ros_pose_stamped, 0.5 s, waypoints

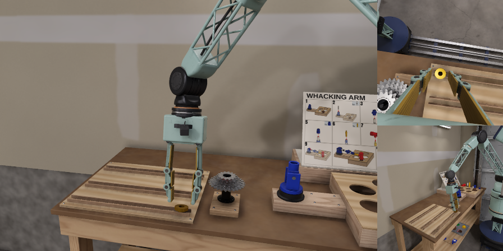R 344 693 65, -20 0 -98, -1 100 0, 58. Base. Camera -468 508 519, 94 19 -27, 20 -98 1
pose: {position: {x: 0.3436, y: 0.6928, z: 0.0647}, orientation: {x: 0.007, y: -0.995, z: -0.001, w: 0.103}}
gripper: {position: 0.0576}
base: {forward: 0.0000, left: 0.0000, turn_left: 0.000}

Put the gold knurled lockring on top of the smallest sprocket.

pose: {position: {x: 0.3433, y: 0.6943, z: 0.0406}, orientation: {x: 0.007, y: -0.994, z: 0.002, w: 0.108}}
